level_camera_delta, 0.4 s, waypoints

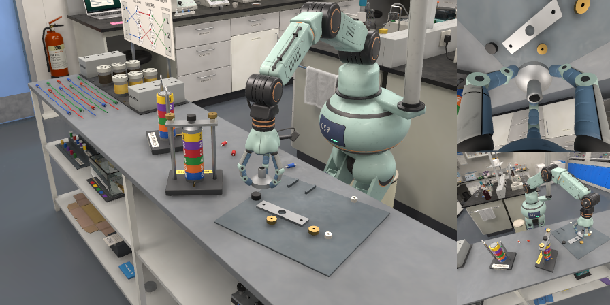R 79 643 1154, -1 100 -1, -25 -2 -97, 55, tips 0 -35 146, 31 18 146, -31 18 146. Base. Camera 783, -1 44 90, 100 2 0

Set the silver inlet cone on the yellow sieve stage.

R446404599501500500485t500510497i486493496m514492496
